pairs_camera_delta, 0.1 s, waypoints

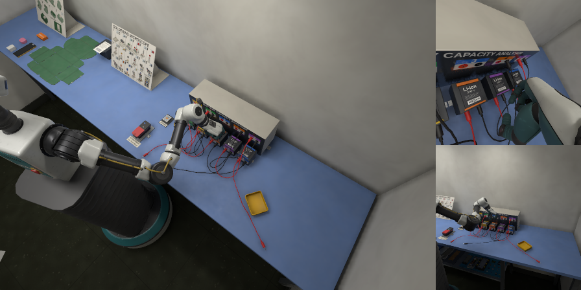R -20 -47 1225, -6 55 83, 100 7 2, 11, tips 17 29 106, 18 66 107, 6 44 74, -10 40 66, -22 39 60. Base. Camera 1207, -3 -49 -87

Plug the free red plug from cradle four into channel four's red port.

position x=-61 y=+10 z=+4 rotation rx=-10.8 ry=-15.4 rz=-13.6 grip=+1 thumb thumb_x=+0 thumb_y=+0 thumb_z=+0 index index_x=+0 index_y=+1 index_z=+0 middle middle_x=+0 middle_y=+0 middle_z=+0 ring ring_x=+0 ring_y=+0 ring_z=-1 little little_x=+1 little_y=+0 little_z=+0 | base forward=+0 left=+0 turn_left=+0.0
